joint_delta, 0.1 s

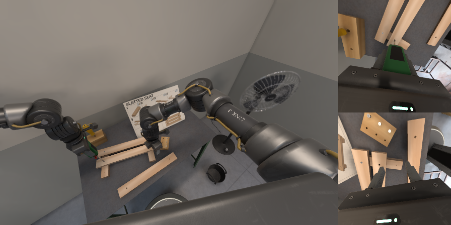R joints 82 -6 -116 86 -64 -6 63, 435 23 107, 0 1 -100, -87 -50 0, 56. L joints 98 50 -120 117 -66 -6 90, 438 346 201, 0 0 -100, -90 -43 0, 42. Torso joints 896. Base. Camera 128 -13 770, 66 -12 -75, -17 -98 0

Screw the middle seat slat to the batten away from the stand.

R500500500499500500500500 L498496486497515494498490
